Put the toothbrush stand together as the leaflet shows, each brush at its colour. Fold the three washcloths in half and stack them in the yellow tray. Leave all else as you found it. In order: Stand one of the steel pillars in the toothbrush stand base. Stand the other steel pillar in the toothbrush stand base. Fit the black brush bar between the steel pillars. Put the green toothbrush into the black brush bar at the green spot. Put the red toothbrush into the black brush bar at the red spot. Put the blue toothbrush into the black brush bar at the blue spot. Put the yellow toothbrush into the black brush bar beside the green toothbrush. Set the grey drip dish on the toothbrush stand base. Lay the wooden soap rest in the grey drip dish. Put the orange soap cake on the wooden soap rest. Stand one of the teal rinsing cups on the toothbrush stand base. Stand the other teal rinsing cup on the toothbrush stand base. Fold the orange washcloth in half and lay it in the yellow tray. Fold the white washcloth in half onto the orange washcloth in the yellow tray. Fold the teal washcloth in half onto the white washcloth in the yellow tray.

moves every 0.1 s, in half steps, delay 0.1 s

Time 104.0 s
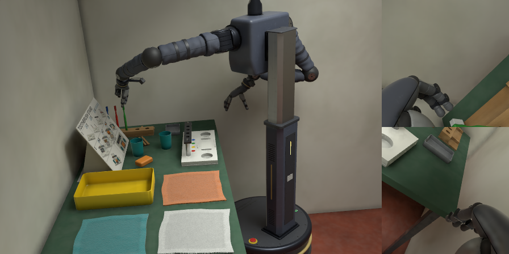C523 R551708810500600500400500507096t515488623i521606624m504606625r487607622l472604602e655664811 L394680783474596499504500400037t515480625i524428626m506428626r490460566l478461560e450602701

L500522500t500497499i500505499m500504499r500500499l500500499
L500512500t499499500i500502500m500501500r500500501l500500501
Lt500497500i500502500m500501500
L502500501t500494499i500503499m500502499r500500498l500499498
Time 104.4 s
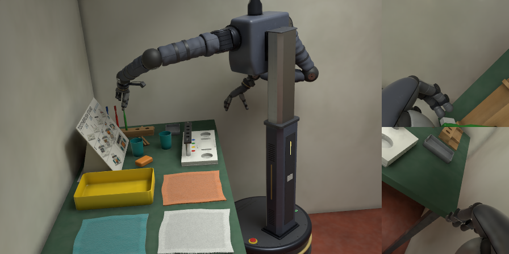C523 R551708810500600500400500507096t515488623i521606624m504606625r487607622l472604602e655664811 L394684783474596499504500400031t515477624i524431625m506430625r490460565l479461559e450603703

Lt500499500i500501500m500501500r500500501l501500500
Lt500502500i500498500m500499500r500500501l500500501
L500500500t500503501
Lt500497500i500504500m500504500
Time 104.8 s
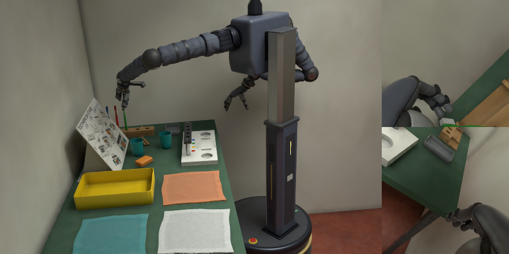C523 R551708810500600500400500507096t515488623i521606624m504606625r487607622l472604602e655664811 L395684783474596499504500400030t515475624i524431625m506431625r490460566l479461560e450603703

Lt500496500i500504500
Lt500496500i500504500
Lt500497500i500504500m500504500
Lt500497500i500504500m500504500
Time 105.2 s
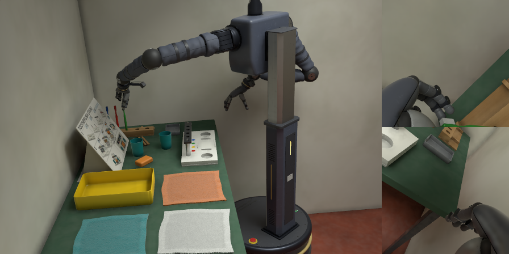C523 R551708810500600500400500507096t515488623i521606624m504606625r487607622l472604602e655664811 L395684783474596499504500400023t515472624i524434625m506435625r490460566l478461560e450603703

Lt500497500i500504500m500504500
Lt500497500i500504500m500504500
Lt500497500i500504500m500504500
Lt500497500i500504500m500504500
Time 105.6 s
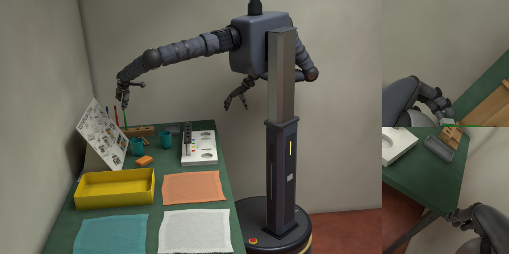C523 R551708810500600500400500507096t515488623i521606624m504606625r487607622l472604602e655664811 L395684783474596499504500400013t515468624i524440625m506440625r490460566l478461560e450603703

Lt499496500i500505500m500505500
Lt499501500i500505500m500499500
Li500505500m500499500
Lt500495499i499501500m500503499l501500499
